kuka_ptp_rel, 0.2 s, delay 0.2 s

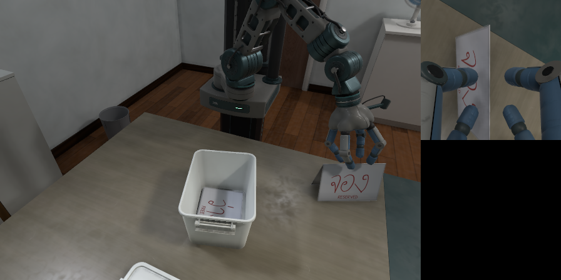R joints -36 -30 17 112 1 26 82, 390 520 141, 19 37 -91, 95 -30 8, 53, tips 0 -35 158, 37 0 157, 0 37 157, -37 0 157. Torso joints 531. Camera 1083 397 641, -72 -35 -60, -43 90 -1

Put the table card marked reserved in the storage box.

PTP_REL {A1 -0.02, A2 0.02, A3 1.21, A4 0.29, A5 -0.01, A6 -1.52, A7 0.04}
GRIP(40.9)
SET_thumb({thumb_x 0.0, thumb_y 5.0, thumb_z -1.5})
SET_index({index_x -5.6, index_y 0.0, index_z -2.0})
SET_middle({middle_x 0.0, middle_y -5.7, middle_z -2.0})
SET_ring({ring_x 4.8, ring_y 0.0, ring_z -2.0})
